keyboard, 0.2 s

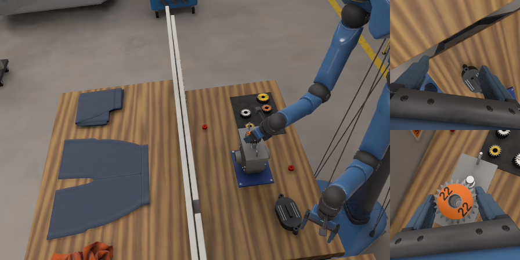R 176 1314 1219, -36 82 45, 78 0 62, 75. L 363 1335 726, -11 99 -3, -84 -8 53, 94. Base. Camera 1582, -5 72 69, 100 7 0

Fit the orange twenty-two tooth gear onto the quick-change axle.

R> d5 f18 s2 x10
